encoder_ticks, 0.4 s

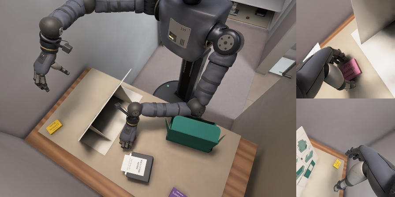R joints 100 39 -78 79 71 -76 36, 681 -211 1201, 5 1 -100, 99 9 5, 94, tips 15 -7 124, 21 101 125, 4 101 126, -13 102 122, -27 99 105. L joints 37 10 -43 84 1 -84 53, 616 93 857, -1 2 -100, -97 -25 0, 68, tips 15 -5 125, 21 -88 125, 4 -88 125, -13 -89 122, -28 -91 109. Torso joints 740. Base. Camera 667 381 1782, -29 -36 -89, -70 71 -7
3182,2489,1156,2946,2856,1186,2454,94,15,-7,124,21,101,125,4,101,126,-13,102,122,-27,99,105,2470,2166,1562,3002,2062,1087,2653,68,15,-5,125,21,-88,125,4,-88,125,-13,-89,122,-28,-91,109,740,0,0,2048

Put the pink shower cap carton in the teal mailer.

3182,2489,1156,2946,2856,1186,2454,93,15,-7,124,21,101,125,4,101,126,-13,101,121,-27,99,105,2464,2166,1561,2994,2058,1100,2656,68,15,-5,125,21,-88,125,4,-89,125,-12,-89,122,-28,-91,108,740,0,0,2048
